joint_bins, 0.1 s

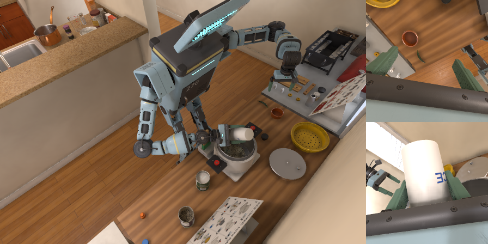R joints 43 44 -52 122 1 -12 85, 476 -57 278, 64 77 0, 59 -50 -64, 66. L joints 111 62 -86 111 94 -95 5, 441 319 311, 0 0 -100, -71 -71 0, 107. Torso joints 474. Base. Camera 782 -664 1209, -49 37 -79, 67 74 -7

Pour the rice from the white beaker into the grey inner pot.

128 128 128 128 128 128 128 148 128 128 128 128 128 128 128 247 128 128 128 128
